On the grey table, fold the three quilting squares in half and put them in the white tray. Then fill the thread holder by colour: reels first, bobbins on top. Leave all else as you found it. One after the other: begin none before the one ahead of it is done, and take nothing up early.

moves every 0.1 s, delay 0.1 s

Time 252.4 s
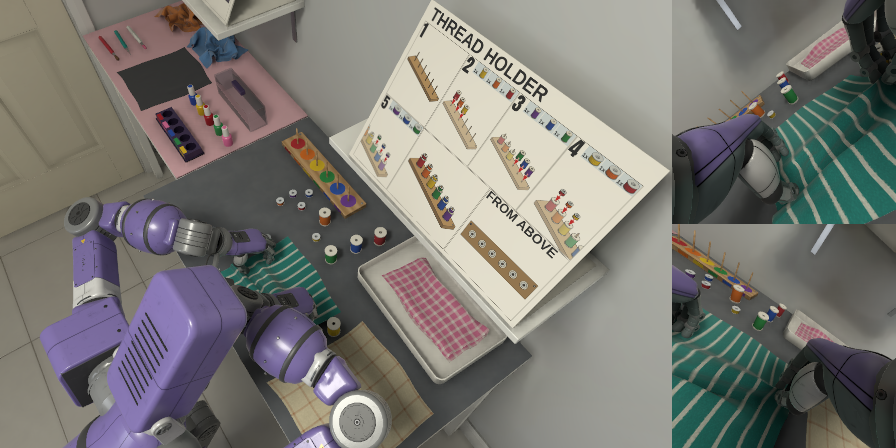C556 R480760364503600502585496552000t515541622i520555625m504554624r487552621e513716299 L453768401504600502415504448042t515481624i521424625m504424626r487424622e362740413

L500502501
Lr500502499
L501502501t501495500i500503500m500502500r500506499
Lt501491499i500505499m500503499
L502502501t501488499i500506499m500503499r500504500
L503502502t501491499i500503499r500502500
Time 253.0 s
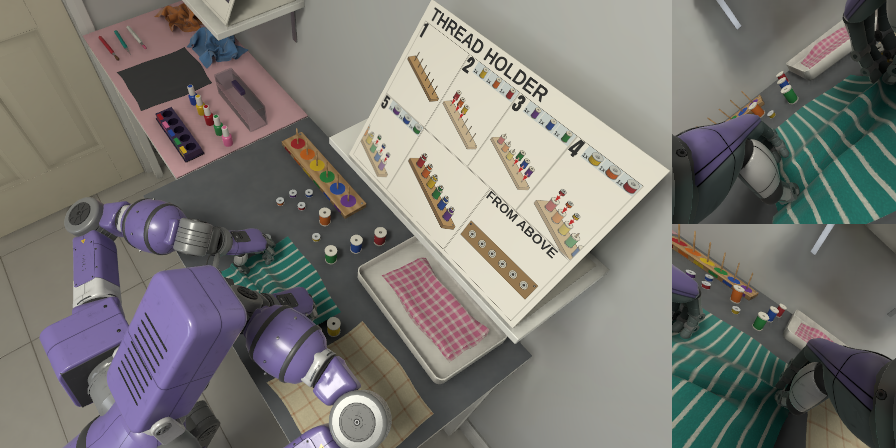C556 R479760364503600502585496552000t515541622i520555625m504554624r487552621e513716299 L453768402503600502415504448036t515479624i521428625m504427625r487430621e362740413

L503502502t501490499i500504500m500503500r500502500
L503502502t500495499i500502500r500503500
L503502502t500491499i500503500m500503500
L503502502t500495499m500502500r500503500
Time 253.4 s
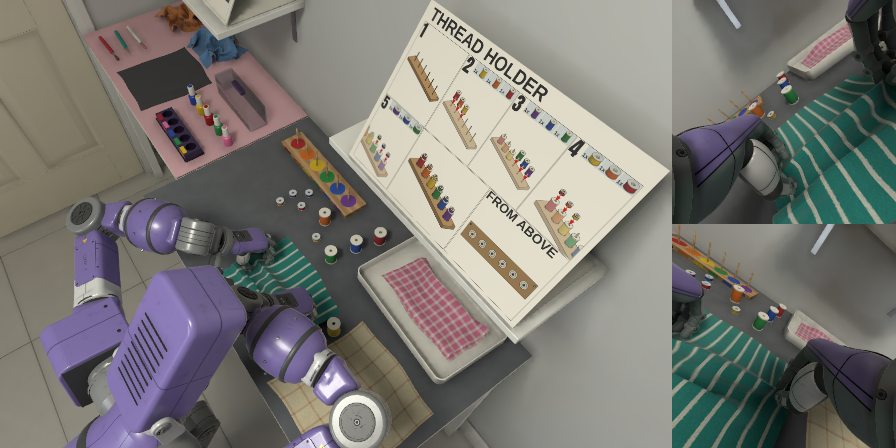C556 R480760364503600502585496552000t515541622i520555625m504554624r487552621e513716299 L455768402503600502415504448027t515474624i521432625m504430625r487433621e363741413

L503501502t500492499i500503500m500503500
L503501502t501492498i500504499m500503499r500503500
L502501502t501493498m500503499
L501501501t500495499i500503500m500503500r500503500
